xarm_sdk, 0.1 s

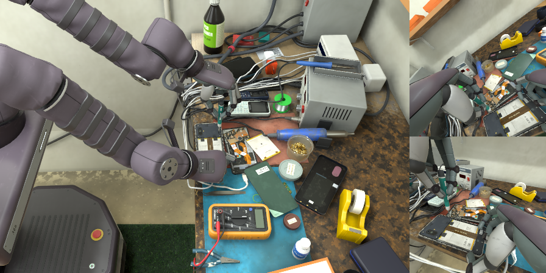R 638 16 794, 1 50 -87, 100 0 1, 36, tips 15 6 129, 15 78 130, 7 35 80, -9 32 70, -22 32 63. L 670 106 890, 9 -3 -100, -100 -4 -8, 3, tips 15 -33 139, 24 -49 140, 7 -53 141, -9 -29 61, -22 -33 54. Camera 604 -506 1549, 3 63 -78, 100 -4 1
right.set_servo_cartesian([638.2, 16.3, 794.1, 179.0, -30.1, 90.6])
right.set_gripper_position(266)
right.move_thumb(15.1, 5.8, 129.1)
right.move_index(14.8, 78.4, 130.1)
right.move_middle(6.8, 34.7, 80.1)
right.move_ring(-8.9, 32.3, 70.3)
right.move_little(-22.3, 32.0, 63.0)
left.set_servo_cartesian([670.0, 106.4, 889.6, -175.2, -2.0, -87.6])
left.set_gripper_position(23)
left.move_thumb(15.1, -33.2, 139.0)
left.move_index(23.7, -49.1, 139.8)
left.move_middle(6.6, -53.4, 140.6)
left.move_ring(-8.8, -29.1, 61.4)
left.move_little(-22.0, -33.4, 54.1)

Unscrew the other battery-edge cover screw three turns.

right.set_servo_cartesian([637.5, 15.9, 791.5, 179.6, -30.0, 90.2])
right.set_gripper_position(271)
right.move_thumb(14.6, 5.4, 129.6)
right.move_index(13.9, 79.0, 130.6)
right.move_middle(6.9, 34.7, 80.2)
right.move_ring(-8.9, 32.0, 70.7)
right.move_little(-22.4, 32.0, 63.1)
left.set_servo_cartesian([670.2, 106.9, 894.8, -174.8, -2.0, -102.4])
left.set_gripper_position(0)
left.move_thumb(16.0, -40.7, 137.0)
left.move_index(22.5, -46.3, 138.5)
left.move_middle(6.1, -47.6, 138.0)
left.move_ring(-8.8, -29.0, 61.4)
left.move_little(-22.0, -33.2, 54.6)
